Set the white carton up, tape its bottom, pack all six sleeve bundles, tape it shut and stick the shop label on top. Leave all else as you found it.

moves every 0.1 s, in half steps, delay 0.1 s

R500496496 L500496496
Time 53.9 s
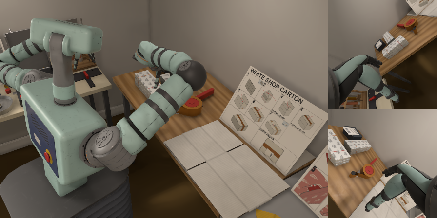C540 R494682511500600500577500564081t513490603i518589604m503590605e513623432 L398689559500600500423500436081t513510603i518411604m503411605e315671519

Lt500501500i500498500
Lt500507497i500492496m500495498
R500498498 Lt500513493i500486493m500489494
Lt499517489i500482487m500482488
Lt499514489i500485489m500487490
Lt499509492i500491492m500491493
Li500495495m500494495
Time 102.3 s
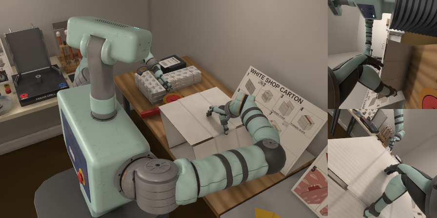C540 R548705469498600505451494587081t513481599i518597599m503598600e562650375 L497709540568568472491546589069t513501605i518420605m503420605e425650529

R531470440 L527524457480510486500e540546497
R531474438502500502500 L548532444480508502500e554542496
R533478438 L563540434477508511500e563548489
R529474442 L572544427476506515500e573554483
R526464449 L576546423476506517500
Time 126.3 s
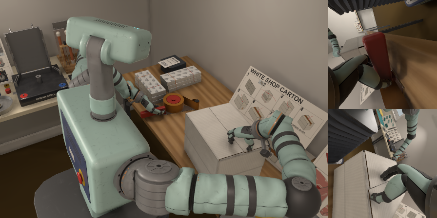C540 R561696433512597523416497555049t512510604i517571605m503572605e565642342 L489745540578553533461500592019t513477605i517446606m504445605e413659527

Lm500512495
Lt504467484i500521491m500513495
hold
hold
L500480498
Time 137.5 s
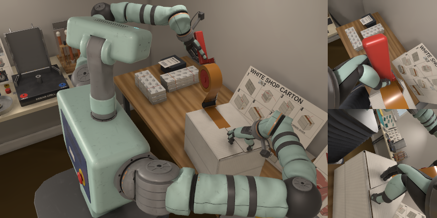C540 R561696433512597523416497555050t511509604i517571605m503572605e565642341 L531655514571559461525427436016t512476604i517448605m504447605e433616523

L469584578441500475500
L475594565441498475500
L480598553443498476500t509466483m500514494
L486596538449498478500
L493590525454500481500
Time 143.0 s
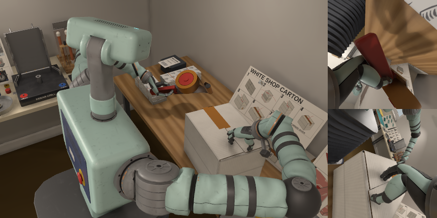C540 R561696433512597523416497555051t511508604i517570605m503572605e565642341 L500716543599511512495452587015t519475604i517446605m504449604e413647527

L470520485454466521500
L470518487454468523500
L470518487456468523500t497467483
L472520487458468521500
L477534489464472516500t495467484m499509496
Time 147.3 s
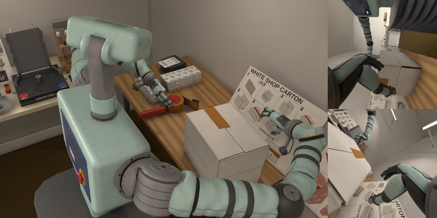C540 R589688451494581558455446571060t513503605i518576605m503575605e564660350 L499702500566573482482538591062t513498604i517424605m504424606e410634525

L542452392475514509500
L540452393477514509500
L538454399479514509500
L531464418481512506500
L519474441487508506500
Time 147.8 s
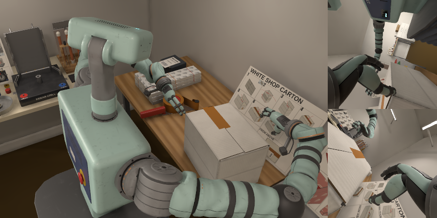C540 R589688451494581558455446571060t513503605i518576605m503575605e565660350 L510690471556572459488556582062t513498604i517424605m504424606e424635528

L508484469
hold
L500498496498500498500
hold
hold
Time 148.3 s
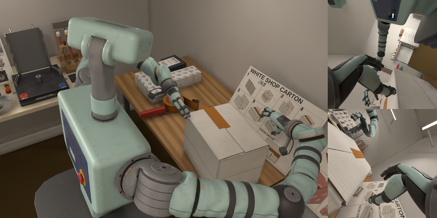C540 R589688451494581558455446571060t513503605i518576605m503575605e565660350 L513687463552571452490561579062t513498604i517424605m504424606e430637529

hold
hold
L496498500
hold
hold
hold
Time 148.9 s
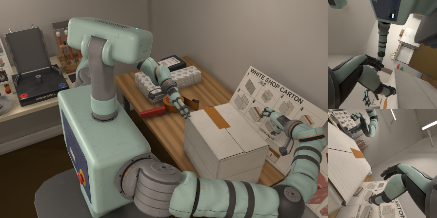C540 R589688451494581558455446571060t513503605i518576605m503575605e565660350 L512687464553570452490561579062t513498604i517424605m504424606e430637529

R498510498 L500510496
R496524496 L502526496
R487536493 L508536501
R476540487 L517538506
R462526470500494500500 L529526521502496498500
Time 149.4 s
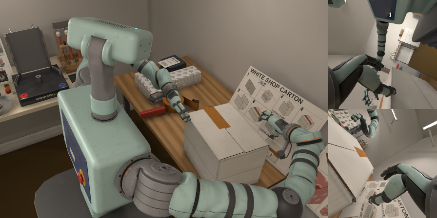C540 R588693451494581558455446571060t513503605i518576605m503575605e564663349 L513693464552570452490561579062t513498604i517424605m504424606e432640529

R452510453500490502500 L538512536502492498500
R447502440498486504500 L542502547504490496500
R444498434496482504500 L542498551503488494500
R440498437496478504500 L548498551503486494500t499500500e522504497
R437498443496478504500 L554498546503486494500
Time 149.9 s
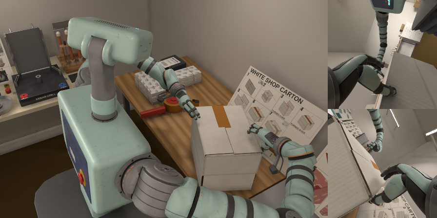C540 R575697438487582556449446567060t513503605i518576605m503575605e562664335 L524697474558569457487560579062t513498604i517424605m504424606e437644529

R432496450496478504500 L561498539503486494500
R426498456495476507500 L566498533503484494500
R422496467495476507500 L569496524505484491500
R419498475495478505500 L572498516505484491500
R416498484496478504500 L575498505503486494500
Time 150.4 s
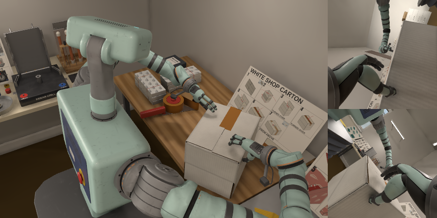C540 R554697425472583549438446556060t513503605i518576605m503575605e559661324 L544697486568566468480559578062t513498604i517424605m504424606e448649527

R412496492496478504500 L576498497505486493500
R416496502496480504500 L577496487505486493500
R419496512496484502500 L574496479504488496500
R431496514496488502500 L562496477504490496500
R451492510498490502500 L544492481502492496500
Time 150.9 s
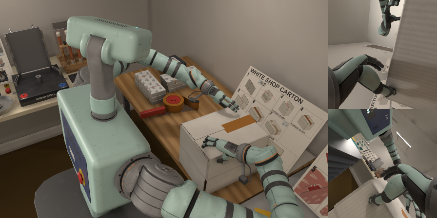C540 R533697425463583541431446548060t513503605i518576605m503575605e560662327 L564697484573564477474558578062t513498604i517424605m504424606e461654523

R477472497 L516472496
R507454489500502500500 L487452508500500500500
R541454503502510498500 L453452495500506502500
R569464522504518496500 L425464477499512506500
R591480540505524495500 L407480463495518509500
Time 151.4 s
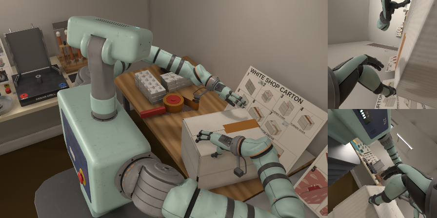C540 R533689426463584541431446548060t513503605i518576605m503575605e561657328 L563689482573564477474557578062t513498604i517424605m504424606e457647525

R605492550505528495500 L396492456495520509500
R609498554505530495500 L392498452495520509500e445472514
R609498554505530493500 L391498450493522511500
R609498554505530493500 L389496449493522511500
R609498554507532493500 L389496449495522509500
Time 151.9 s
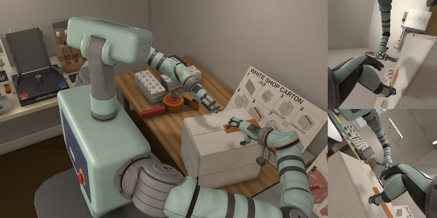C540 R563688441478583552443446562060t513503605i518576605m503575605e563659338 L535687470563568463483559579062t513498604i517424605m504424606e441640528

R607498552507532491500 L389496449495522509500
R603498550505530491500 L395496450495522511500
R583498541503526494500 L415498460495518509500
R560498529504518496500 L440498471497512506500
R532498514502510496500 L468498484498508504500
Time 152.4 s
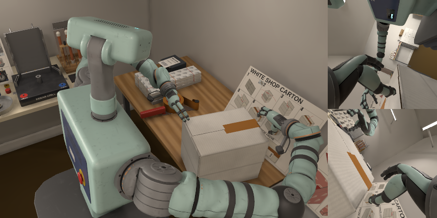C540 R590688454496581559457445572060t513503605i518576605m503575605e564660353 L508687457551571451491561579062t513498604i517424605m504424606e429636529

hold
L498498496
R498498498502502500500
R498498498
L498496498
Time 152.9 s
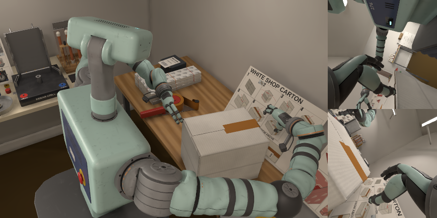C540 R593688455499580560459445573060t513503605i518576605m503575605e564660353 L506687456549571449492561579062t513498604i517424605m504424606e428636529

hold
hold
R498510498 L500512498
R496526496 L504526498
R489536493 L514536500
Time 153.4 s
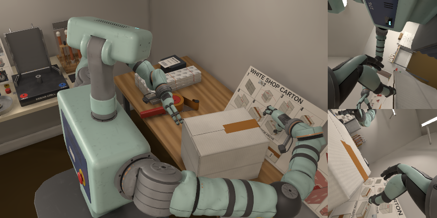C540 R592690455499580560459445573060t513503605i518576605m503575605e564661353 L506689456549571449492561579062t513498604i517424605m504424606e429637529

R480540486500498500500 L523540507
R468526468498494500500 L529528525500496498500
R458510449498492502500 L533510542502492496500
R452500433498486504500 L530500553504490496500
R449498427498482504500 L531498559504488496500e504494500
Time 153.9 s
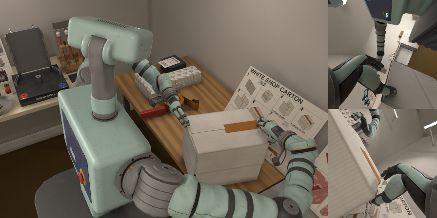C540 R583697445494581559455446571061t512502604i518576605m503575605e563665341 L514697465552570452490561579062t514498604i517424605m504424606e433643529

R449498429496480504500 L537498562503488494500
R446498434496478504500 L545498559503486494500
R438498439497478506500t502502500 L552498552503486494500
R433496443497478506500 L558498546503486494500t499499500
R428496452497478506500t501501500 L561498537505484491500
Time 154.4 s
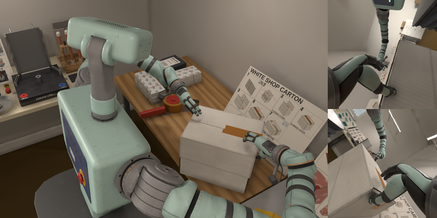C540 R567697427481582554445446563060t513503604i518576605m503575605e559663326 L528697481561569460484560579062t513498604i517424605m504424606e437644529

R425496458496476504500 L566498531505484491500
R419496465495476505500 L569498522503484494500
R418498473495478505500 L570498516503484494500
R427496482496480504500t499500500 L563498509503488494500
R440492489496484504500 L551494504503490494500
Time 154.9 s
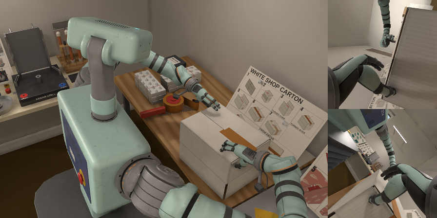C540 R546697419468583546435446553060t513503604i518576605m503575605e557661320 L547697488570566471478559578062t512498604i517424605m504424606e448649527

R468476486498490502500 L525476509504492496500
R494458483 L494462521504494498500
R509456489497496494500 L464472536510496499500
R516464502494494487500 L439494549518496498500e445468509
R520478516494492481500 L422522559524494495500e432482508
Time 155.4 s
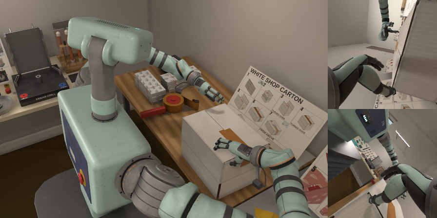C540 R545689416469586541430450551060t512503604i518576605m503575605e558654319 L544692496573566480475552581062t512498604i517424605m504424606e442644529

R523494525493492479500 L413546565526492495500e424494505
R523502527493492479500 L411558567528490497500
R523502525493492477500 L411556567530492497500
R523502523491492477500 L411556565530492495500
R523500523491492477500 L411556565530492495500
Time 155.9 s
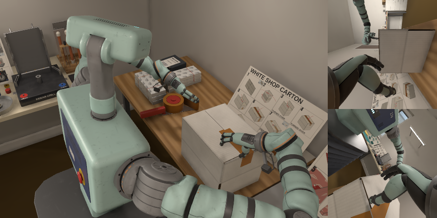C540 R552690423485593533417470547060t512503604i518576605m503575605e562650330 L520707516577564504469531590062t512498604i517424605m504424606e421644528

R523502523493492477500 L411556563530492497500
R523502523493494477500 L409556565530490497500
R523502523493494477500 L411556565528490497500
R521502524493492477500 L415554562528492497500
R518500518494494483500 L431542550524494497500e483506496
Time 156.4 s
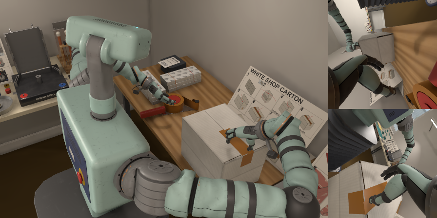C540 R559691430503596526409491542060t512503604i518576605m503575605e565645341 L495723535578556527463507593062t512498604i517424605m504424606e407645526

R513498511496496486500 L452528534518494498500
R506498503 L476512517
R502496498 L492500503
hold
hold
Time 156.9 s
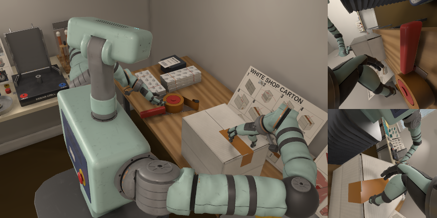C540 R562692432508597524408497540060t512503604i518576605m503575605e565644344 L489728540578553533461500592062t512498604i517424605m504424606e406646525

hold
hold
R502502498t500501500i500499500 L500514498t500494500i500505500m500505500
R504506500t501512500i500493500m500496499 L500532498t500488500i500511500m500511500
R506510501500502500500t500502500i500498500m500498500 L500548498500502500500t500488500i500511500m500512500
R506512499t501510500i500493500m500496500 L500558498t501495500i500502500m500501499
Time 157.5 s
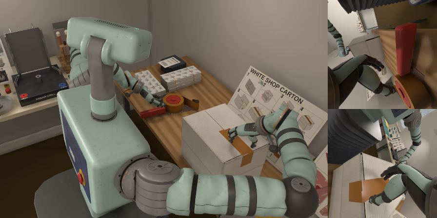C540 R562693432508597524409497540053t513508605i518572605m503574605e565645344 L489733540578553533461500592048t512491604i517431605m504431606e408652526

R504514500t500497500i500501500m500500501 L500552498t501484498i500509499m500504499
R502512498 L500536498502500500500t500498500i500503500m500502500
R500506496m500501500 L498522496t500491499i500508499m500506500
R500504496500502500500 L498512496t500505501i500499500m500502500
Rt500497500 L500504498
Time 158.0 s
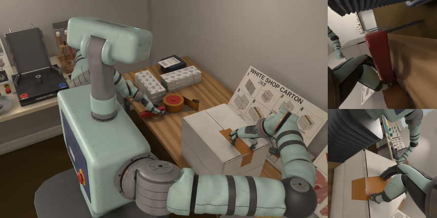C540 R563696433508597524409498541052t512508605i518572605m503573606e565646345 L489745540578553532462500592029t513480604i517439605m504437605e411660526

Rt501497500
Rt502496500
hold
Rt502495500
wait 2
Rt503495500i501501500
hold
Ri501502500 L500494496
hold
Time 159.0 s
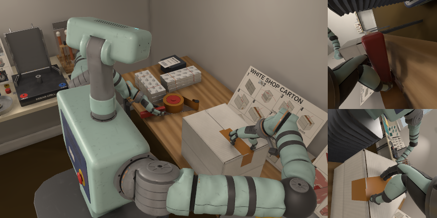C540 R563696433509597524409498542054t512506604i518572605m503573605e566647345 L489745540578553533462500592035t513485605i517437605m504437605e411660526

L500496498
Rt503496500 Lt500494500i500504500m500505500
hold
Ri500502500 Li500504500
Rt503497500 Lt500495500i500504500m500505500
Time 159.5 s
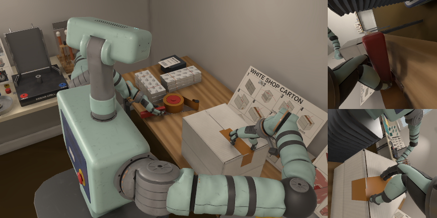C540 R563696433509597524409498542055t512505605i518572605m503573605e566646345 L489745540578553533462500592026t513480605i517441605m504441605e411660526

Lt500495500i500504500
Lt500495500i500504500m500505500
Lt499500500i500504500m500505500
Li500502500m500499500
Lt501486496i500507498m500504498
Rt504498500 Lt503472489i500514495m500507496
Lt504464483i499520492m500511495
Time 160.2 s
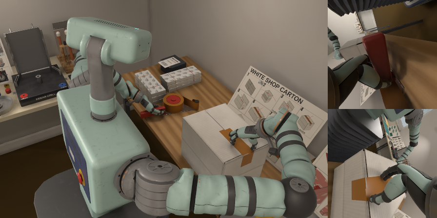C540 R563696433509597524409498542055t512505605i518573605m503573605e566646345 L489745540578553533462500592018t513476605i518446605m504445605e411660526

Lt504467483i499520491m500511495
Lt504467484i499521491m500512495
hold
hold
Rt504499500
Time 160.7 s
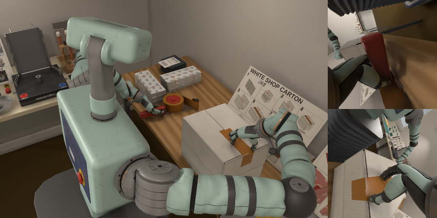C540 R563696433509597524409498541055t512505604i518573605m503573605e566646345 L489745540578553533462500592016t512474604i513446605m502446605e411660526

hold
L500488498
R500504496 L500472498
L504452496502502500500
L507432489508508501500t502467483m502509496
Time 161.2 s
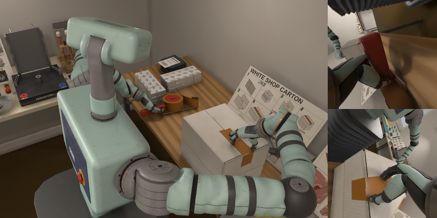C540 R563696433509597524409498541055t513505604i518573605m503573605e566646345 L489741540578553533462499592015t515474604i513446605m502447604e410658526

Ri500501500 L512412484517518504500
L518396478525526505500t494468484i504522491m501506498
Rt504500500 L523390473535534506500
R500506496 L529388468541542507500t492468484
L534388464545546509500
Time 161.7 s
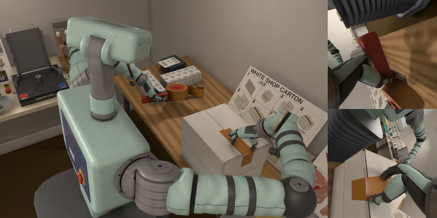C540 R563696433509597524409498541055t513505604i518573605m503573605e565646345 L494714534582551525488473596014t520473604i513446605m503449604e405636524

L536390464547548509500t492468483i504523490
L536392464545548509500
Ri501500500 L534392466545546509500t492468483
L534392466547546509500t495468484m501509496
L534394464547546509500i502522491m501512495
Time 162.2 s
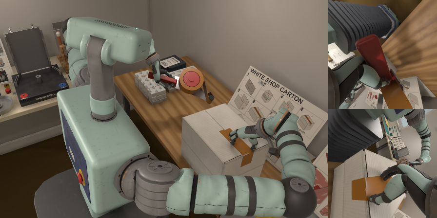C540 R563696433509597524409498541055t513505604i518573605m503573605e566646345 L502688525585552511528439575016t509474604i515446605m503445605e405628522

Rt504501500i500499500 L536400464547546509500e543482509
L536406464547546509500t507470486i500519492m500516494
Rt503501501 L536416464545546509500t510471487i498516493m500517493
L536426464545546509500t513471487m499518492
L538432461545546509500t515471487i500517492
